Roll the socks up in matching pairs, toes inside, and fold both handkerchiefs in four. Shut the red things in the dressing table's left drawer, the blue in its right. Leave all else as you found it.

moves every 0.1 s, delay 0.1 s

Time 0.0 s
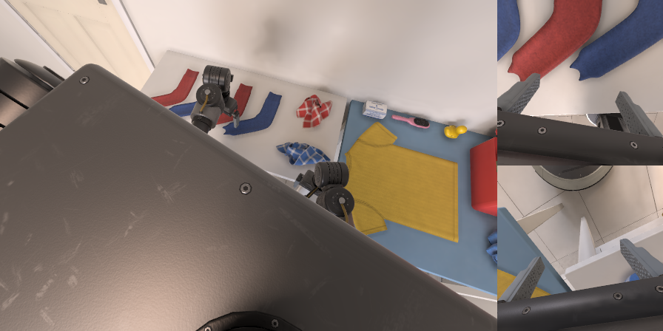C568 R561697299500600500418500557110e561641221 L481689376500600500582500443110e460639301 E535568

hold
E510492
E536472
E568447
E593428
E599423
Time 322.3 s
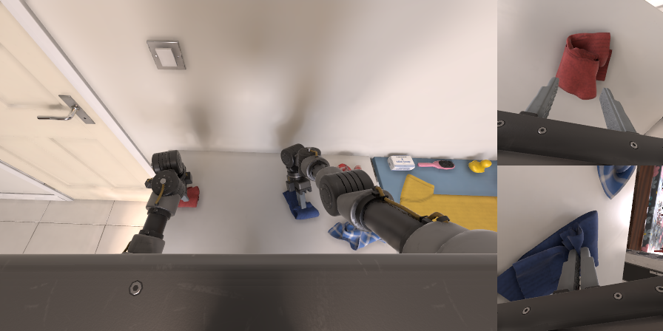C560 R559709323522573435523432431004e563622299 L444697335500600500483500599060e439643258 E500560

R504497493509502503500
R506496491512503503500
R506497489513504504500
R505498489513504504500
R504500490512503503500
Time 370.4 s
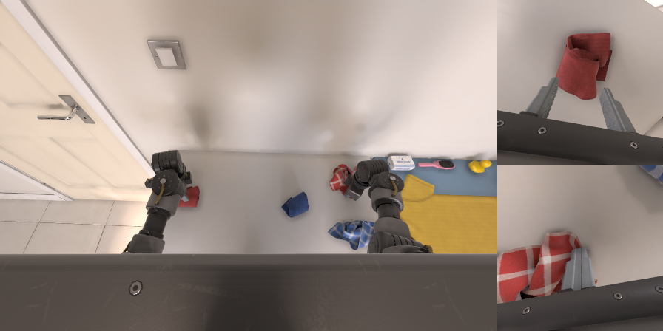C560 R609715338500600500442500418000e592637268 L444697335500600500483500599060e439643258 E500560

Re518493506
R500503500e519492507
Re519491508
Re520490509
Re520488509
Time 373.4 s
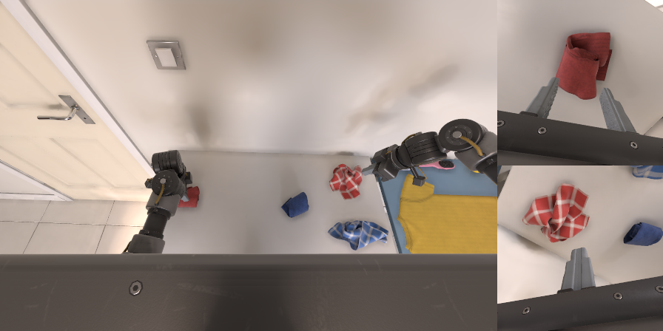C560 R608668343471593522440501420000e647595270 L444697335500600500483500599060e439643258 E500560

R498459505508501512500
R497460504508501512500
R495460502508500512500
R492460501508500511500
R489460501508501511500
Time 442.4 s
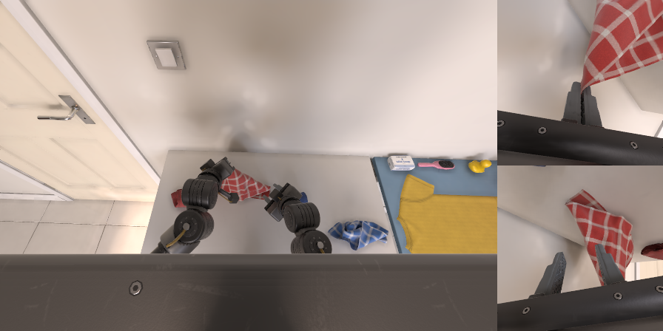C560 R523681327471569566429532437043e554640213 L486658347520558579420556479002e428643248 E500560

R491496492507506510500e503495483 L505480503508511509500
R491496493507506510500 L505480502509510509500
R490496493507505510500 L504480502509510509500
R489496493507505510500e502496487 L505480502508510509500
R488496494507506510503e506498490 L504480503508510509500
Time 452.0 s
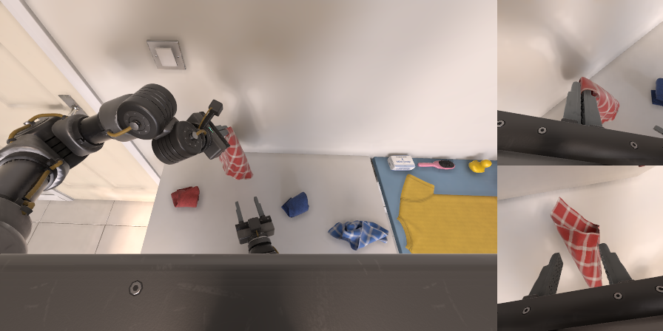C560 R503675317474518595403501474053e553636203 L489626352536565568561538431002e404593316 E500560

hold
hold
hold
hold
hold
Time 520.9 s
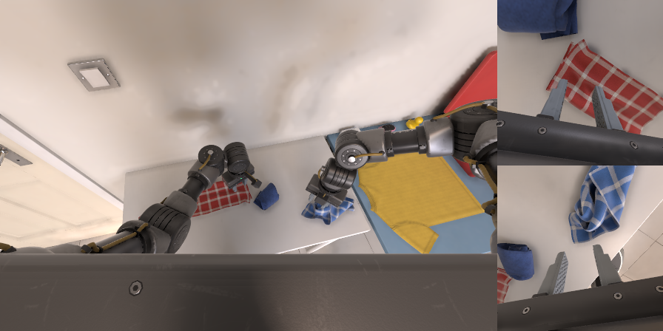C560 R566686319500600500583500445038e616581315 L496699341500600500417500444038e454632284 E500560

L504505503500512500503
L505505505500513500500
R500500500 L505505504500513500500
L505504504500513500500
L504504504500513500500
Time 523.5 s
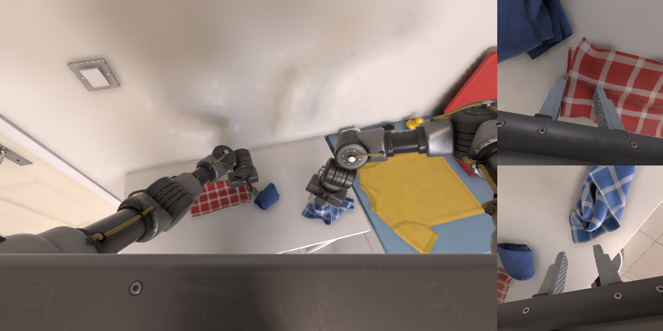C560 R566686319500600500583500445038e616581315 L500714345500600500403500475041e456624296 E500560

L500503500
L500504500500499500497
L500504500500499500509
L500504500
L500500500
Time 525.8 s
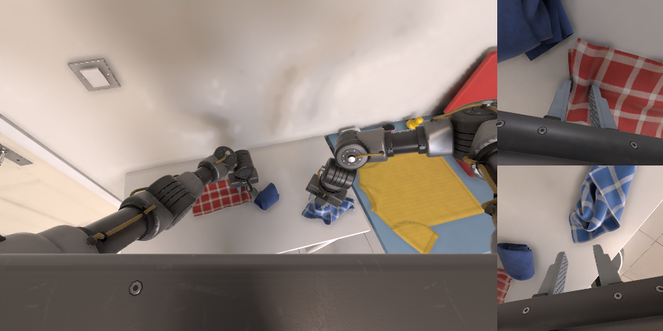C560 R566686319500600500583500445038e616581315 L500716345501600500403501474027e457623297 E500560

hold
L500502500499500500496
hold
L500503500500500499500
hold
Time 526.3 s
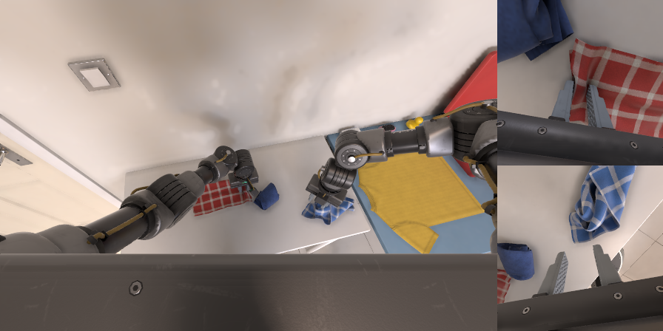C560 R566686319500600500583500445038e616581315 L500716345500600500403500474021e458623297 E500560

hold
L499502499
hold
L500503499
hold
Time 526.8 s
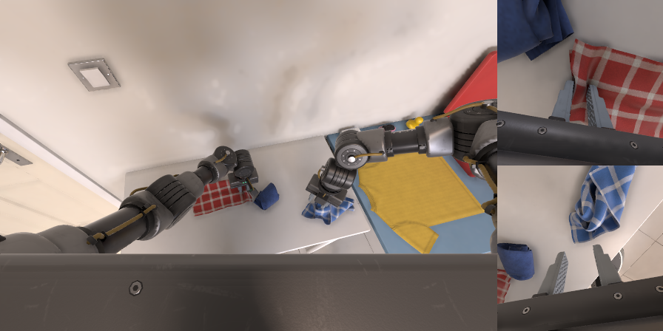C560 R566686319500600500583500445038e616581315 L500716345500600500403500474021e458623297 E500560

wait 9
L499502499
hold
L500503499
hold
hold
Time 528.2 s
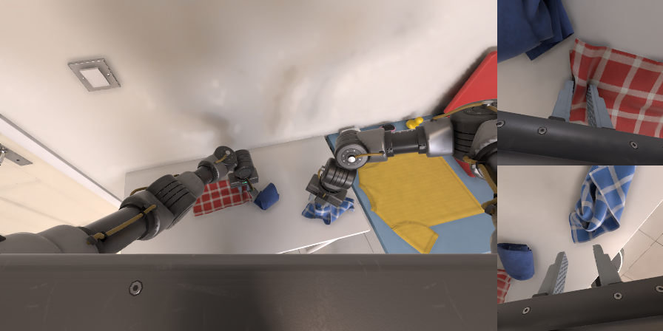C560 R566686319500600500583500445038e616581315 L500716345500600500403500474021e458623297 E500560

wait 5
L499502499
hold
L500503499
hold
hold
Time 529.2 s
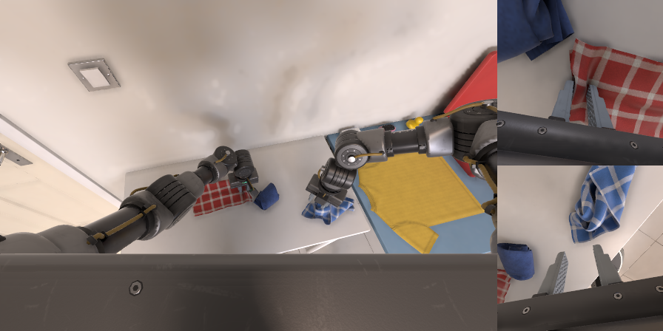C560 R566686319500600500583500445038e616581315 L500716346500600500403500474021e458623297 E500560

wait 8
L499502499
hold
L500503499
L500503499500500500494
hold
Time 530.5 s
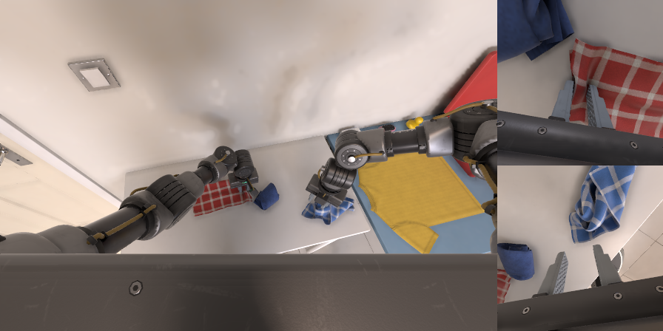C560 R566686319500600500583500445038e616581315 L500716345500600500403500474021e458623297 E500560

hold
hold
L500503499500500500497
hold
L499502499500500499494
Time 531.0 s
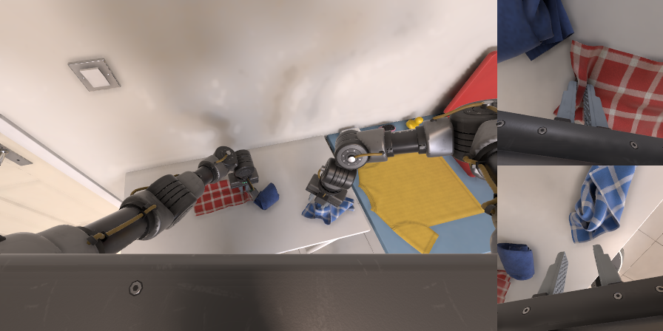C560 R566686319500600500583500445038e616581315 L500716345500600500403500474013e458623297 E500560

L499502499499500499494
L500503499499500500495
L500503499500500500500
hold
hold
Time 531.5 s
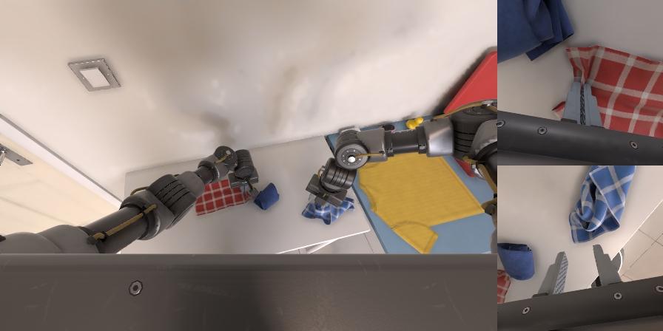C560 R566686319500600500583500445038e616581315 L500716345501600500403501474003e458623297 E500560

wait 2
L499500499
L499496499
L499491500
L498487499
L497486499
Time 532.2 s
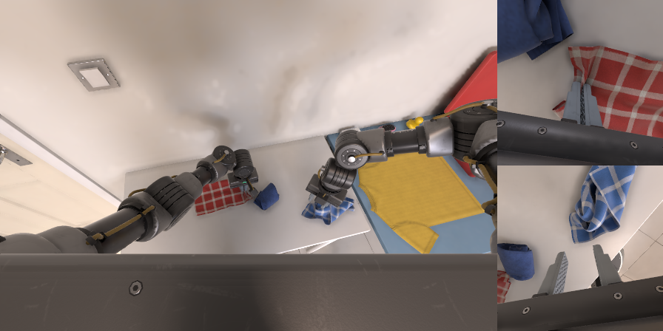C560 R566686319500600500583500445038e616581315 L500713345501600500403501474003e455624295 E500560

L496487499
L496488499
L496488499500499499500
L496488498500499498500
L494489498500500497500
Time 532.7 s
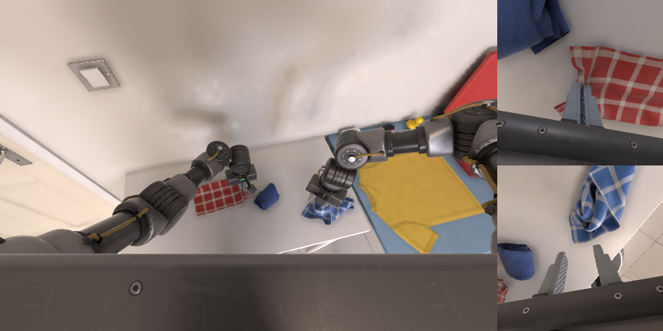C560 R566686319500600500583500445038e616581315 L498706344502600500404502474003e451627293 E500560

L492489497501500497500
L491490497501500497500
L493492498
L494494499500500499500
hold
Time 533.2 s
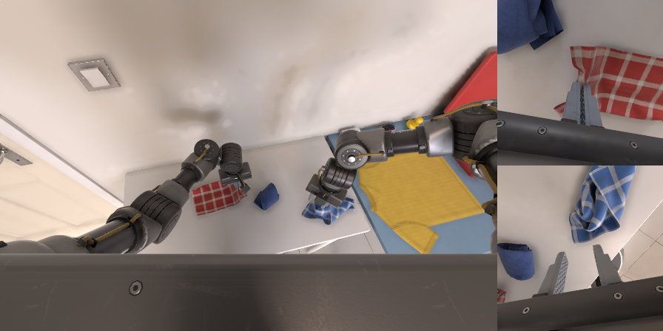C560 R566686319500600500583500445038e616581315 L494701343506600502404507474003e448630290 E500560

hold
hold
hold
Le496496507
Le492491514
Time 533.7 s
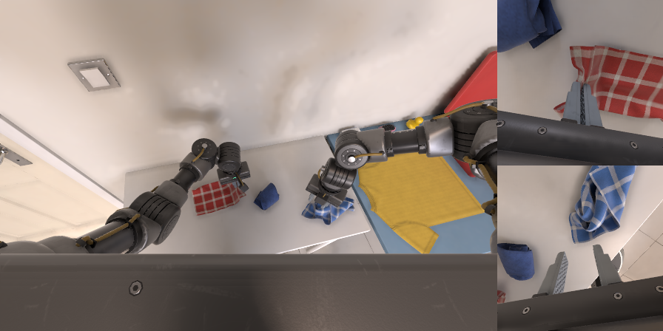C560 R566686319500600500583500445038e616581315 L494701343507600502404507474003e447629290 E500560

Le491488518
Le491488518
Le491487519
Le492486518
Le493486517
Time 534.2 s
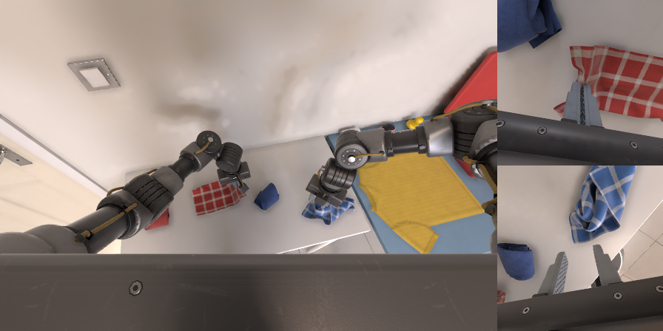C560 R566686319500600500583500445038e616581315 L493701343506600502404507474003e442623300 E500560

Le494485517
Le495485517
L499498500500500499500e493487514
L497495499500500498500e489492508
L494492498500500497500e485497502
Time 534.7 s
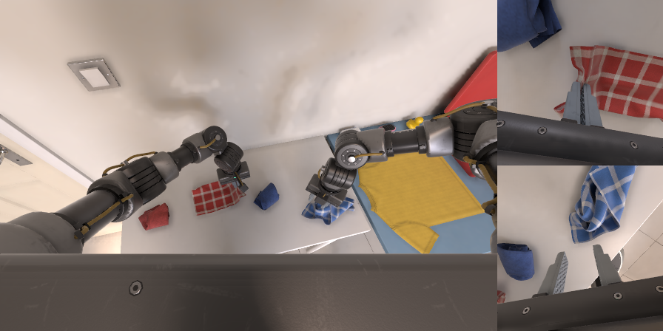C560 R566686319500600500583500445038e616581315 L493700343508600502404508474003e438616307 E500560

L490489497501500496500e478500498
L488488496501500495500e475502495
L486489496501501495500
L486492497501501495500
L485495496502500494500
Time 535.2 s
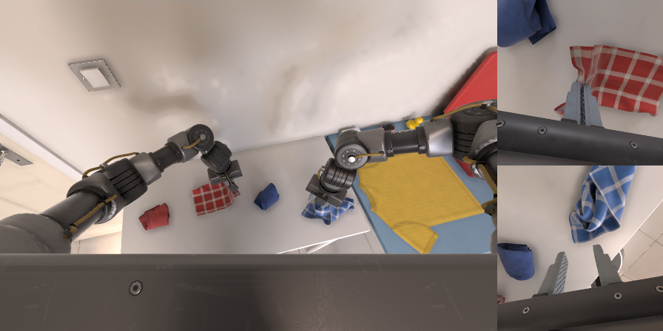C560 R566686319500600500583500445038e616581315 L486694341517599504405517475003e426617305 E500560

L485496496502500493500
L484496495502500493500
L483497495502500493500
L483498496502500493500
L484500495501500493500
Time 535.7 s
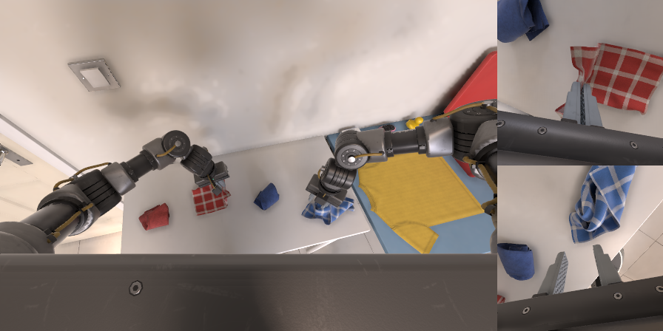C560 R566686319500600500583500445038e616581315 L477693339529595508408530476003e410619297 E500560

L485501496502500492500
L485504496502500492500
L484506496502500492500
L484507496502500492500
L486508496503500492500
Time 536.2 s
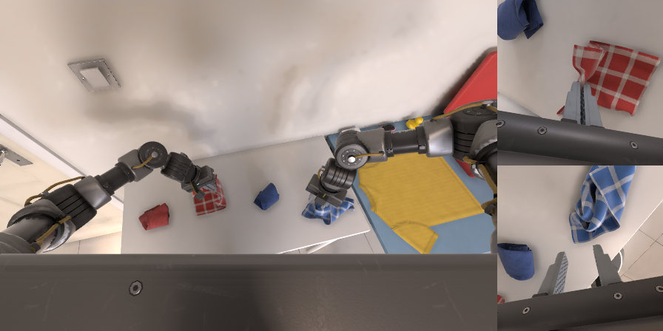C560 R566686319500600500583500445038e616581315 L470695337541591510412542477003e398620288 E500560

L487509496503500492500
L488511496502500492500
L488512497502499493500
L490513497502499493500
L491513497502500494500
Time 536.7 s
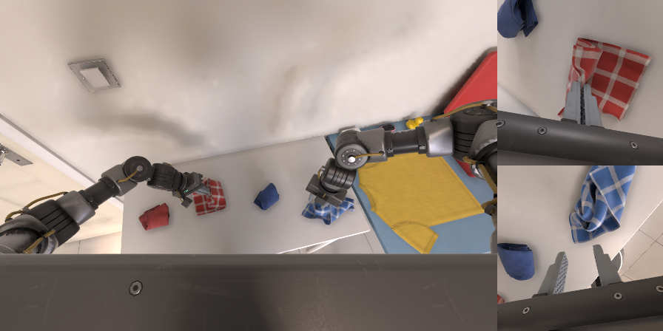C560 R566686319500600500583500445038e616581315 L464701335552584514419554478003e392621279 E500560

L493511498502500495500
L496507499501500497500
L498503500
hold
hold
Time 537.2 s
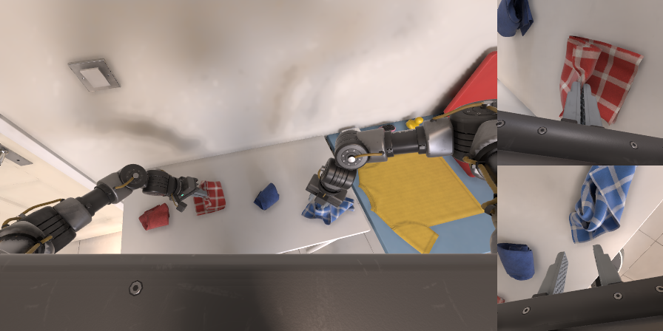C560 R566686319500600500583500445038e616581315 L461704335556581515422559479003e391622277 E500560

L499502499500500498500
L497504498501500497500
L495506498501500496500
L493507498501500495500
L493509498501500495500
L494510498501500496500
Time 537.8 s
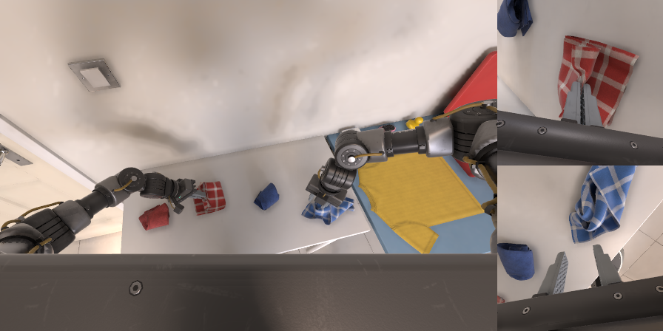C560 R566686319500600500583500445038e616581315 L459707334562577516426564480003e391623275 E500560

L496508499501500497500
L498506499501500498500
hold
L500501499
hold
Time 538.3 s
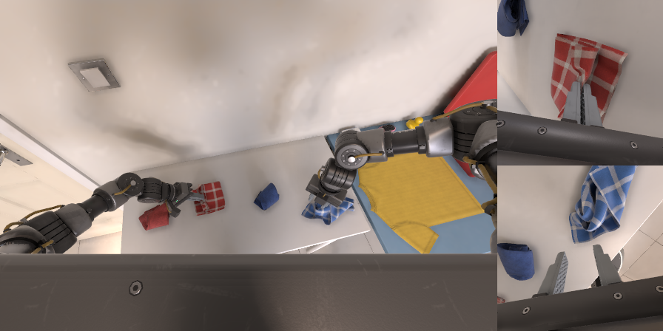C560 R566686319500600500583500445038e616581315 L458710333565574517428567481003e392624275 E500560

hold
L498500500500500500512
L496499499500499500526
L492496498500499501500
L490494497499500503525
L487492497499500504500
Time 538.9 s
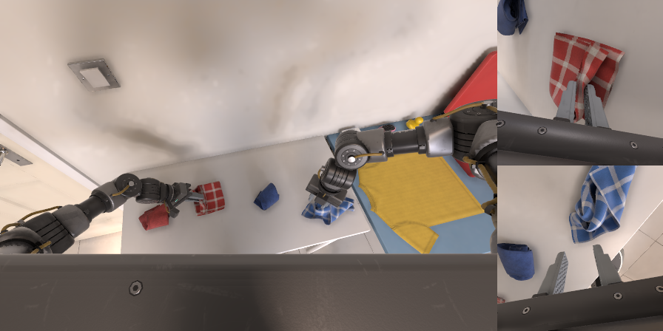C560 R566686319500600500583500445038e616581315 L455710333564575517428566480028e389622274 E500560

L487492496499500505500
L487491496499500505500
L488490497498500505504
L489489497498500505500
L491488497498500505500
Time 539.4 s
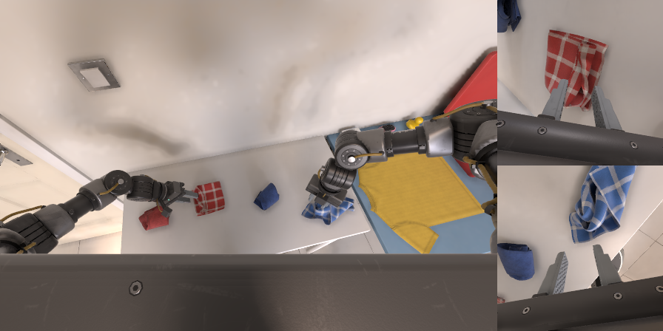C560 R566686319500600500583500445038e616581315 L448704331556582515421558478036e383618273 E500560

L491487497498501505500
L491486498499500505503
L494488498499500505500
L496492498
L498496499
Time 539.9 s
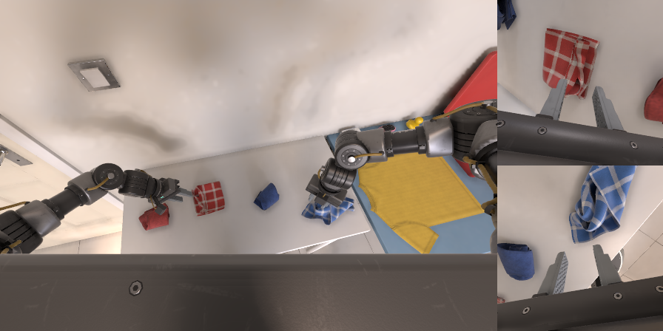C560 R566686319500600500583500445038e616581315 L444698330549586514417551477039e379614273 E500560

L499498500500500501500
hold
L501500500
L501501500499500500494
L505501502499500502500
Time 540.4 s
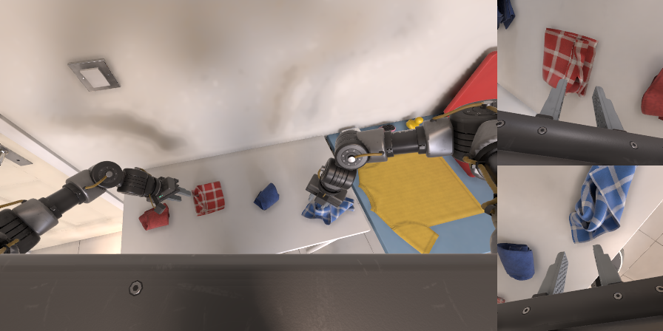C560 R566686319500600500583500445038e616581315 L444698330548587513416550477039e379614273 E500560

L510501505498500505482
L515501509497501509500
L518501512497501512489
L520502512497500513500
L519503511496500513492
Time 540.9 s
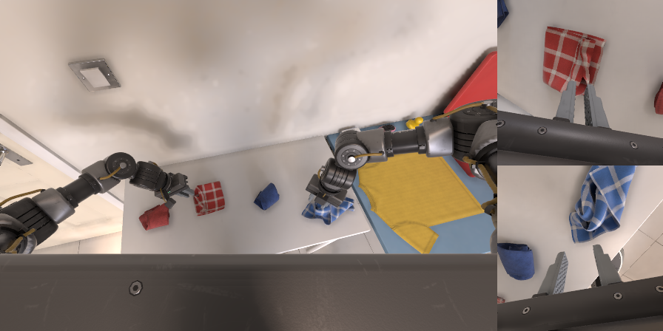C560 R566686319500600500583500445038e616581315 L452699334534594509409535476008e389616284 E500560

L517503511496500513500
L516503511496500514500
L516506510496500514500
L517508511496500515500
L514511509496500515500
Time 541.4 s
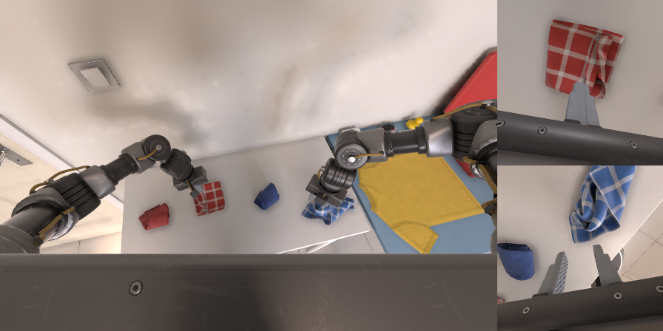C560 R566686319500600500583500445038e616581315 L461702340509600502404509474000e410616300 E500560

L510512507497501514500
L504516503498500509500
L501519501499500505500
L499518500
L500514500
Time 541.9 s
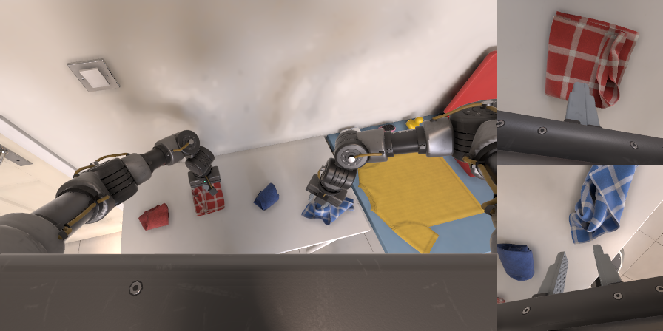C560 R566686319500600500583500445038e616581315 L463710342494600498403494475000e425616305 E500560

L500509500
hold
hold
hold
hold
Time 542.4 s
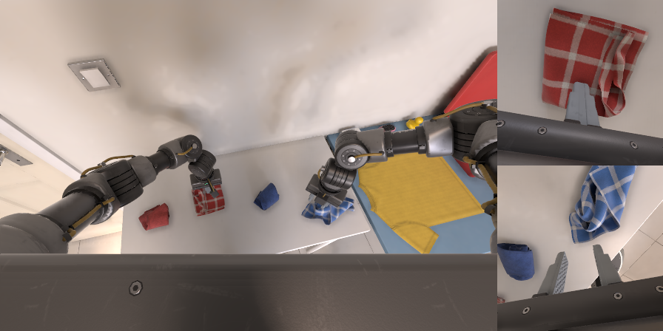C560 R566686319500600500583500445038e616581315 L463712342494600498404494474000e426617305 E500560

L499501499
L500503499
L500504500
L501504500
L500504500
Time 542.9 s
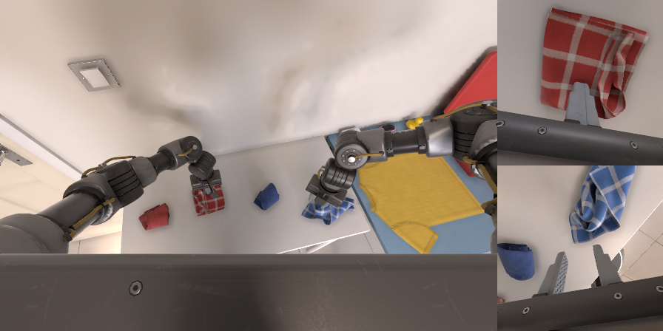C560 R566686319500600500583500445038e616581315 L463714342495600498403494475000e427617305 E500560

L500504500
L499504500
L500504500
L500505500
L500500500
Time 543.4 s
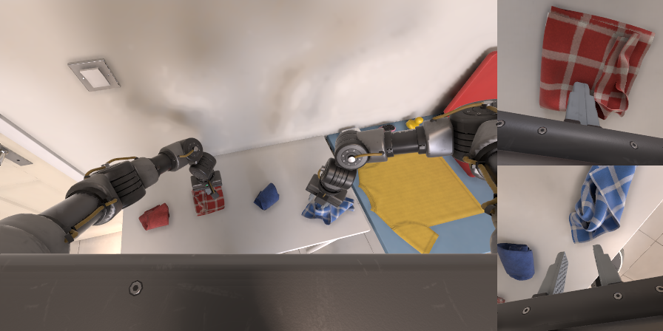C560 R566686319500600500583500445038e616581315 L463716342495600498403494475000e428618305 E500560

hold
hold
hold
hold
hold
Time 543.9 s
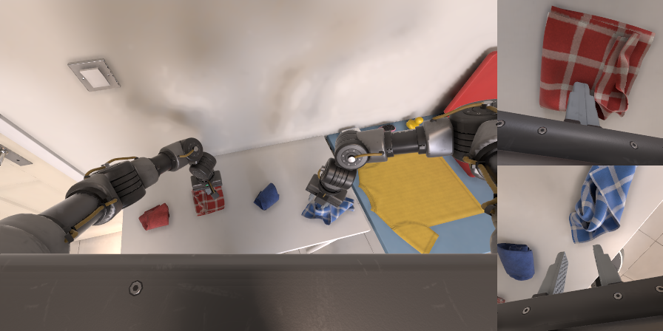C560 R566686319500600500583500445038e616581315 L463716342495600498403494474000e428618305 E500560

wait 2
L500501500500500500510
L498501499500500500509
L497501499500500500515
L496501499
L496501498500500500515
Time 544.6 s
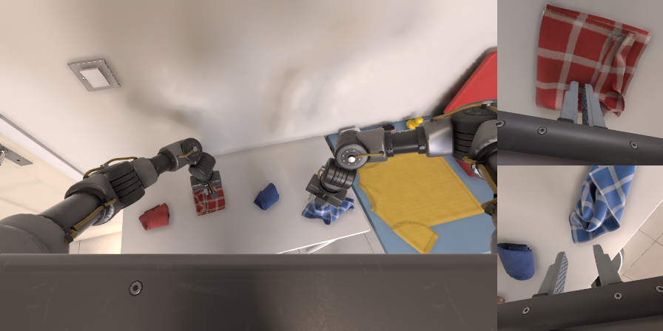C560 R566686319500600500583500445038e616581315 L463716342495600498403494474008e427618304 E500560

L495501498
L496501498500500500507
L495501498
L495501498499500500508
L495501499
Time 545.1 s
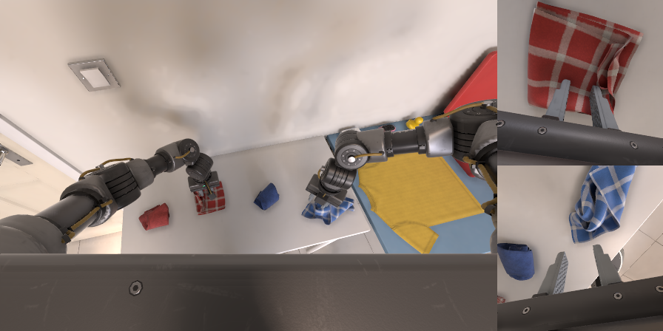C560 R566686319500600500583500445038e616581315 L460715341495600498404494474036e424618304 E500560

L496501499500500500507
L495501499
L495501498500500500508
L495501498
L496501498500500501507
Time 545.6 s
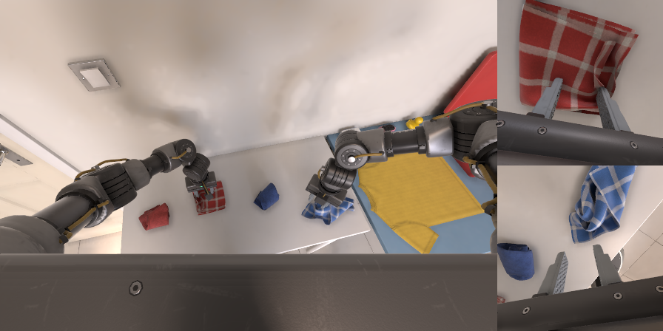C560 R566686319500600500583500445038e616581315 L458715341495600498404495474053e422618303 E500560

L495501499
L495501499
L496501499
L498501499
hold
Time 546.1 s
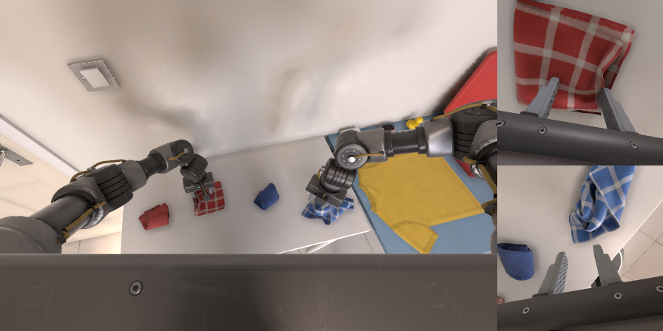C560 R566686319500600500583500445038e616581315 L456715340495600498404495474060e420618302 E500560

hold
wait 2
L499497500
L498492500500500500503
L499486500500500500500
L499483500500500501500
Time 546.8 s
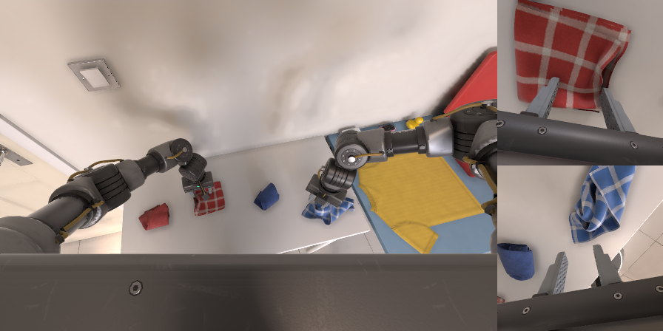C560 R566686319500600500583500445038e616581315 L456711340495600498404494474063e418617302 E500560

L500482499
L501483496
L503484493
L504485491
L504488491e496495503
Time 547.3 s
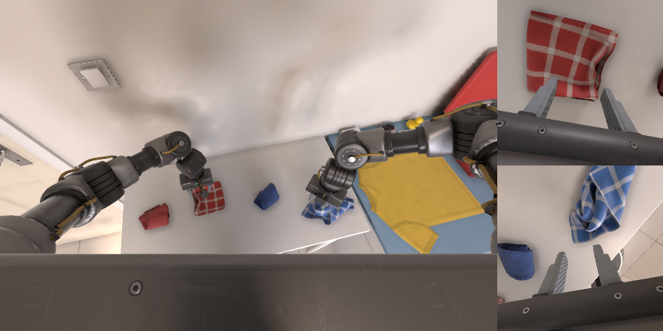C560 R566686319500600500583500445038e616581315 L457703337494600499404494474063e415616303 E500560

L503491492e497494505
L502495495e498496503
hold
hold
hold
L504502497500500500490
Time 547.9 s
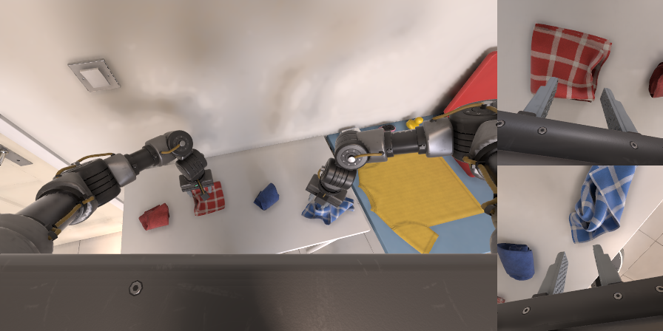C560 R566686319500600500583500445038e616582315 L458701335494600498404494474063e414614304 E500560

L507504493500500500470e503500501
L510507489e503499503
L511509488500500500460e504499503
L509511489500500500468
L505512492
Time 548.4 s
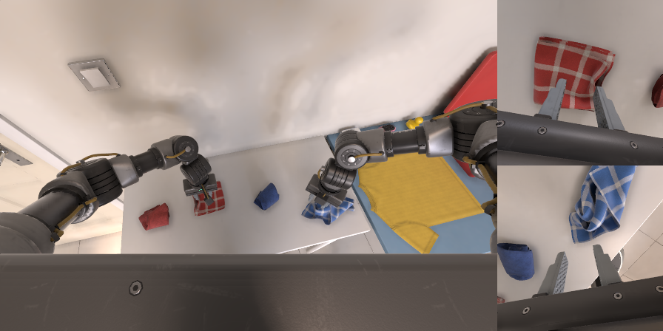C560 R566686319500600500583500445038e616581315 L462705330494600498404493474019e416615304 E500560

L502516493
L501517495
L501515498
L501511499500500499500
L500506499
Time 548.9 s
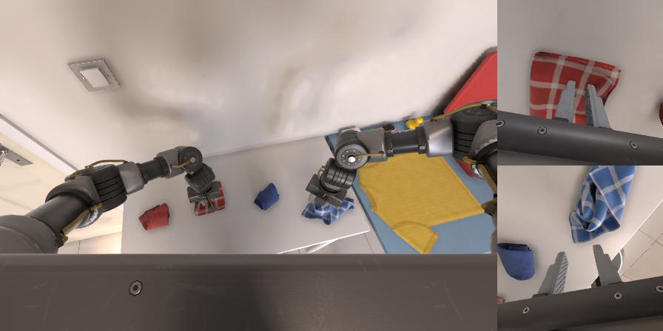C560 R566686319500600500583500445038e616581315 L463712328494600498404494474016e418617302 E500560

hold
hold
hold
hold
L501502500
